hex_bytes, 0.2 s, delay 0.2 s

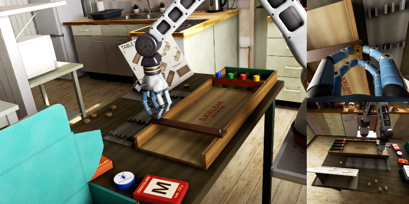R -39 456 976, 0 100 -1, -70 1 71, 20, tips 18 -18 146, 18 18 147, -18 7 143, -18 -7 143. Base. Camera 543, -5 39 92, 99 12 0

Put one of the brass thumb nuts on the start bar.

8217B080180780FD23F538008008008008018018008117FF800800800800800800
